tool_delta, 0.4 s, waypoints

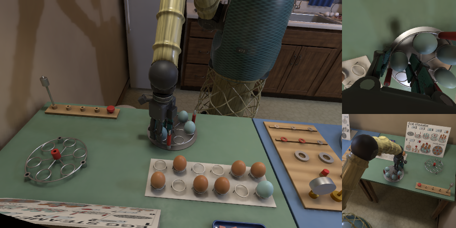R -4 498 516, 1 100 0, 57 0 82, 49. Base. Camera 541, 4 62 78, 100 -6 0

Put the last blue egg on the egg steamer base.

R500500497500500500504 B500500500
